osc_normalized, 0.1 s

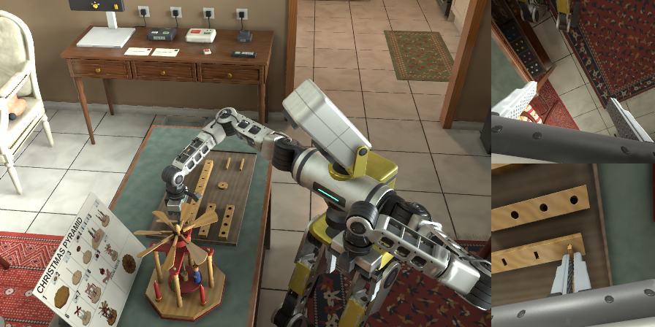R 299 -503 850, -4 5 -100, 79 62 0, 5. L 311 230 1150, 0 0 -100, 0 100 0, 110. Base. Camera 1022 627 2097, -54 -59 -60, -72 69 -2

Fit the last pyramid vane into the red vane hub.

[0.001, 0.000, 0.036, 0.000, 0.000, 0.000, 1.00, 0.000, 0.000, 0.000, 0.000, 0.000, 0.000, -1.00, 0.000, 0.000, 0.000]
